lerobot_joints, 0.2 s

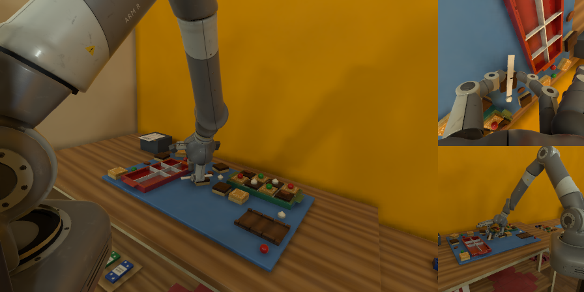R joints 48 33 17 116 39 23 -100, 586 -229 69, 46 15 -88, 83 27 48, 22, tips 0 -24 176, 30 125 156, 0 21 178, -30 124 157. Torso joints 710. Base. Camera -200 -232 437, 94 -10 -32, -8 -99 9
{"j1.pos": 48.2, "j2.pos": 33.2, "j3.pos": 16.6, "j4.pos": 115.6, "j5.pos": 38.6, "j6.pos": 23.3, "j7.pos": -100.1, "grip.pos": 14, "thumb_x.pos": 0.0, "thumb_y.pos": -24.0, "thumb_z.pos": 175.8, "index_x.pos": 30.3, "index_y.pos": 125.2, "index_z.pos": 156.5, "middle_x.pos": 0.0, "middle_y.pos": 21.4, "middle_z.pos": 178.2, "ring_x.pos": -30.3, "ring_y.pos": 124.5, "ring_z.pos": 156.9, "t1.pos": 710.1, "forward.pos": 0.0, "left.pos": 0.0, "turn_left.pos": 0.0}

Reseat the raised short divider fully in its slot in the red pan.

{"j1.pos": 49.9, "j2.pos": 33.6, "j3.pos": 18.2, "j4.pos": 116.0, "j5.pos": 40.0, "j6.pos": 22.6, "j7.pos": -101.6, "grip.pos": 14, "thumb_x.pos": 0.0, "thumb_y.pos": -24.4, "thumb_z.pos": 175.8, "index_x.pos": 30.3, "index_y.pos": 125.4, "index_z.pos": 156.9, "middle_x.pos": 0.0, "middle_y.pos": 21.7, "middle_z.pos": 178.3, "ring_x.pos": -30.3, "ring_y.pos": 124.0, "ring_z.pos": 157.4, "t1.pos": 710.1, "forward.pos": 0.0, "left.pos": 0.0, "turn_left.pos": 0.0}
